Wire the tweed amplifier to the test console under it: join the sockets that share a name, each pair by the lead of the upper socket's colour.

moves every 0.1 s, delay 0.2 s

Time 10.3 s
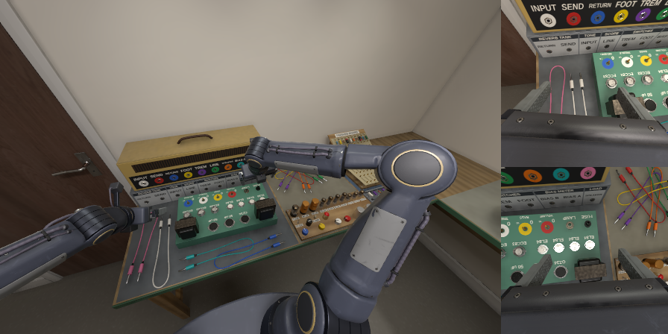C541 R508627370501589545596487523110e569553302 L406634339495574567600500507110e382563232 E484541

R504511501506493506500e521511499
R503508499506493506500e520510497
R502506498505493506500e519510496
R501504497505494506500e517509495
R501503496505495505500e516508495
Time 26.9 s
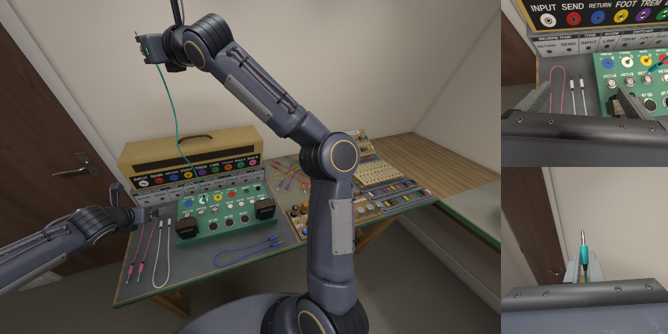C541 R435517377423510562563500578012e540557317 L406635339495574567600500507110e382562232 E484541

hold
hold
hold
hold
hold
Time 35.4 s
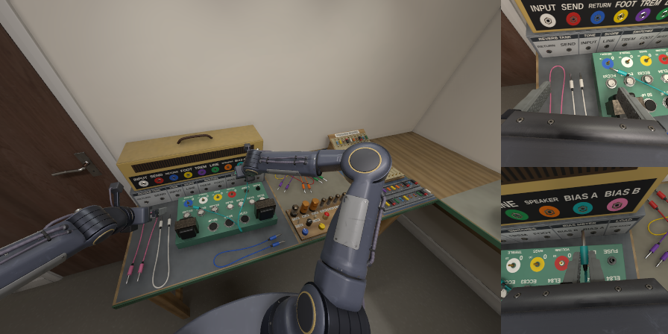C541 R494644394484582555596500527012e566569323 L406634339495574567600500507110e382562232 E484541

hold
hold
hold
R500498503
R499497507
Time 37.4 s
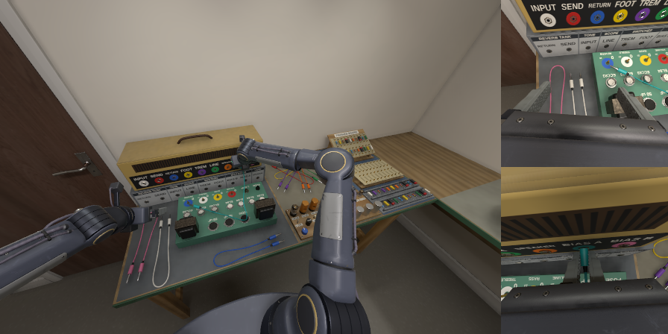C541 R489645413485583554596500527012e557579334 L406634340495574567600500507110e382563233 E484541

R500498502503500502516e505500499
R500499501 L500500500
hold
hold
hold
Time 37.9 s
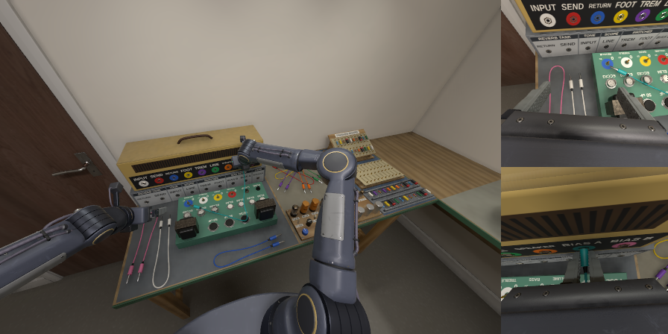C541 R489645412484582555596500527012e559579333 L406634339496574567600499507110e382563232 E484541

hold
R502496497 L503499499
R503489492 L511501500499502500500
R505482486500498500500 L521504501498506500500
R509480476498492499500 L526505501494515500500
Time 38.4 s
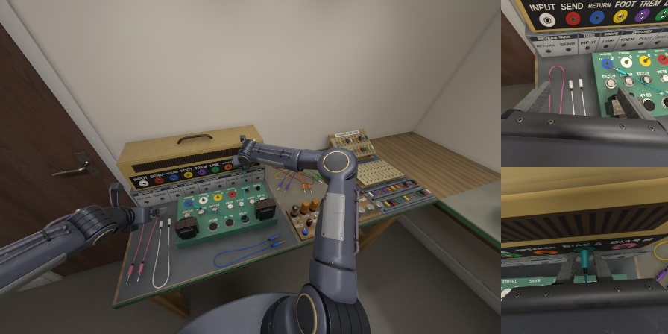C541 R489644412484581556596501527028e559579332 L407635339496575566600500506110e382562232 E484541

R512483468495484498540 L527506500489524501485e474531520
R513492465493476496540e531501489 L525506500487529502500e472538526
R514501466492472495540e530510494 L522505499487529503500e480533530
R516504466491470494540 L521505498488530505500e487527534
R516504465492469493540 L521505498489530507500e494521537
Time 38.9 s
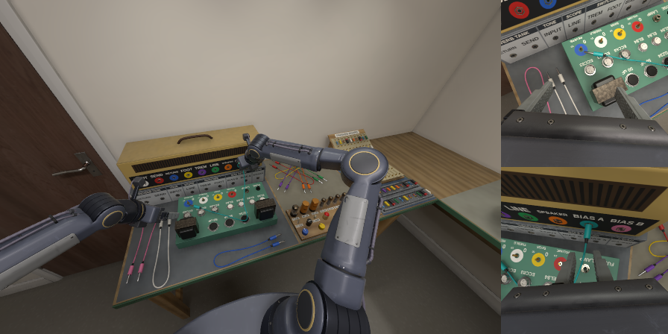C541 R494637397473586544585500553028e570574325 L420638340517585550595500469096e374573241 E484541

R517505464493468492540 L520505498489530508500
R517505465494469491540 L517504498490530509500
R518505465495468490536 L516504498491530510500
R519504466496468490500e509506499 L514504498492529511500e512507538
R519504467497469490500e508505498 L512504498494527511500e513506533
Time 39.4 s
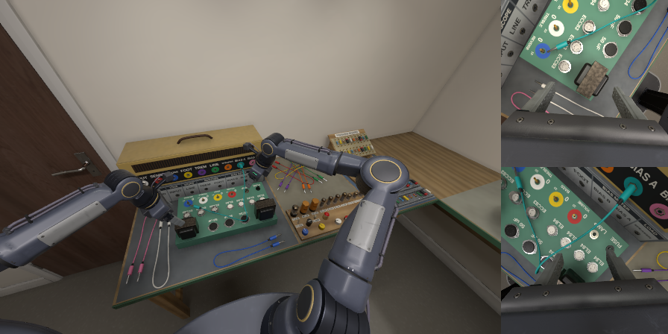C541 R503639379470594515542499591078e581578322 L430641339524595519562500422095e372584261 E484541

R519505467498470490500e506502497 L510505499496524510500e513503527
R518504469500471490500e506499495 L506509499498517507500e509504519
R516505474501475491500e505498496 L503511499499508504500e503505510
R510509482501483494500 L501508498
R505512491500492497500
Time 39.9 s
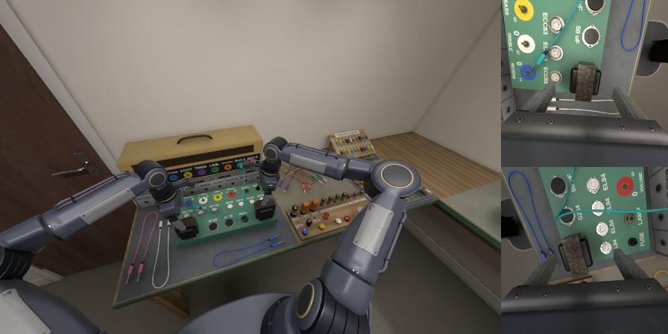C541 R512642362485599499487499599095e586579319 L435645338511599503525500403095e378586277 E484541

R502509497
hold
R500499499
hold
hold
hold
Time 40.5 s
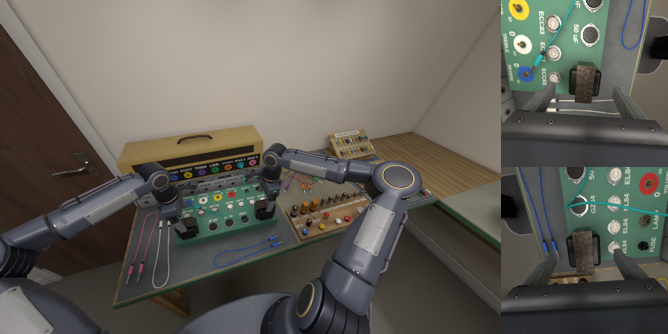C541 R514646358490599497476500597095e587580319 L436646338510599502524500403095e378587278 E484541

L499500499
hold
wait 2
R499509497 L500509499
R498518496 L500518499501501500500
R499524497 L500524500
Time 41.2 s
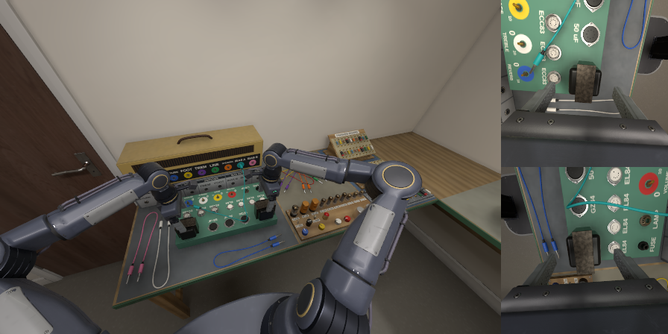C541 R514647358489599497476500597095e587580319 L436647338511599502524500403095e378587278 E484541

R499526498 L500526499e497515505
R500526498 L500526499e497516505
R500526498 L500526499e497515505
R500521499 L500520499500500500500
R500516499 L500515499
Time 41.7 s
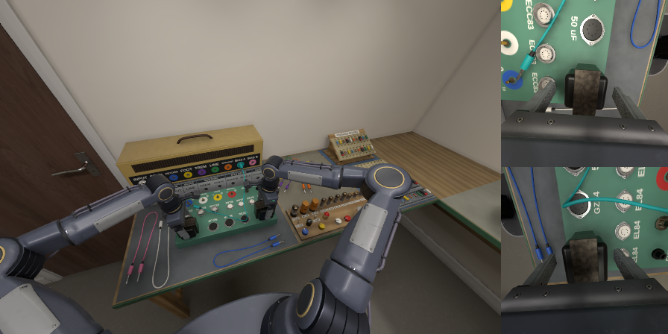C541 R514660357490599497476500597095e587585322 L436660339511599503523500403095e376593279 E484541

R501508499 L500507499
L500502499
hold
R500499499500500500460 L500499499500500500460
R500499499500500500460 L500499499500500500460
R500499499500500500460 L500499499500500500460
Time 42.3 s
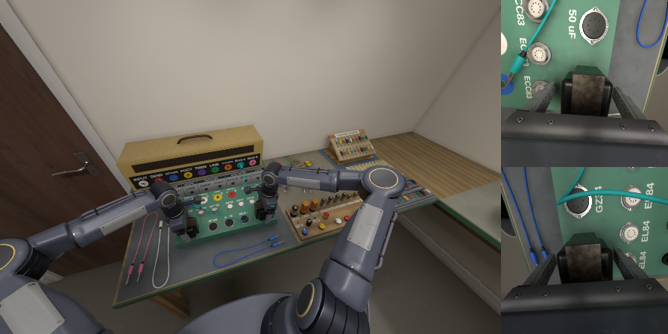C541 R514666357490599497476500597095e587588323 L435666338511599503523500403095e376597281 E484541

hold
R500499499500500500460
R500499499500500500460 L500499499500500500460
R500499497500500500460 L500499500501500500460
R500499497500500500490 L500499501501500500490
R500499497500500500490 L500499501500500500490
